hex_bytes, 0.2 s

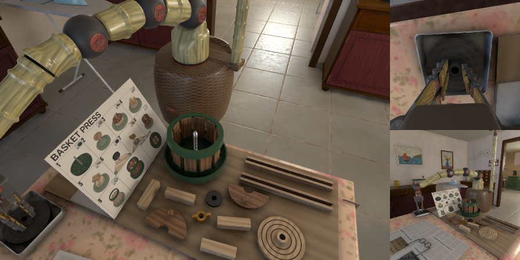R -523 694 308, 1 100 1, 47 -2 88, 29. Base. Camera 1519, 0 71 70, 100 0 0

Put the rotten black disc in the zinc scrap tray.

80080381A800800800D8A800800800
